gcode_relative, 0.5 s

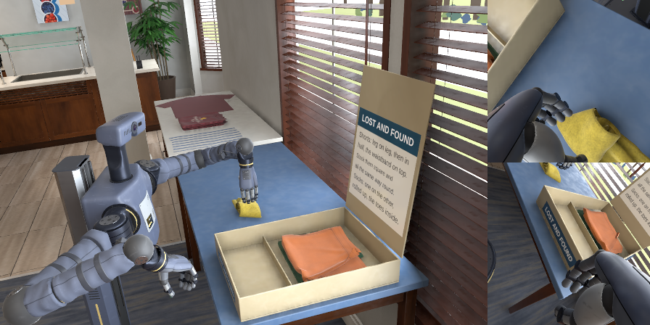R 274 -382 178, 0 0 -100, 61 79 0, 26, tips 15 26 124, 21 67 125, 4 68 125, -12 67 122, -28 70 109. L 465 311 112, 0 50 -87, -1 87 50, 58, tips 15 -10 124, 21 -83 125, 4 -83 125, -12 -84 122, -27 -86 109. Base. Camera 525 -1356 938, -3 93 -38, 100 0 -9

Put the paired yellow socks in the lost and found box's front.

T1 G91 G1 X0.0 Y0.0 Z0.0 A0.0 B0.0 C0.0 S26.3
T2 G91 G1 X0.9 Y-7.8 Z-9.9 A1.1 B-0.1 C1.0 S58.3
